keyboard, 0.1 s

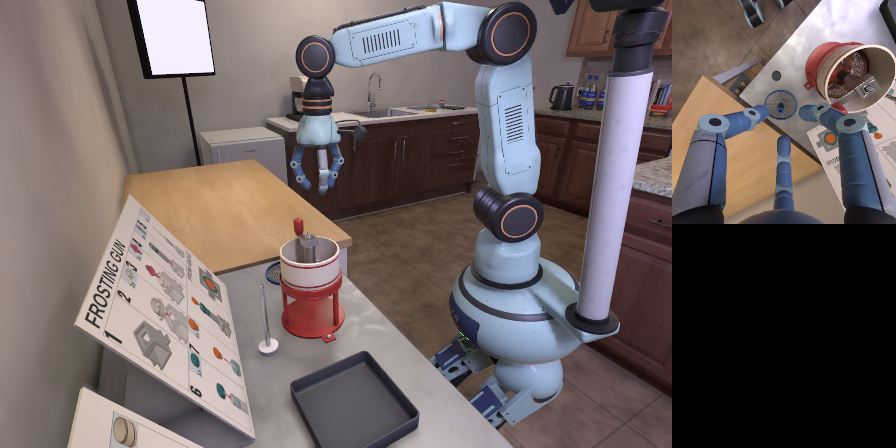R -40 242 740, 0 100 1, -74 0 -67, 41, tips 0 -29 147, 25 14 146, -25 14 147. Base. Camera 498, -1 42 91, 100 2 0

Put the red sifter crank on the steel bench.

> a10 r3 s20 e8
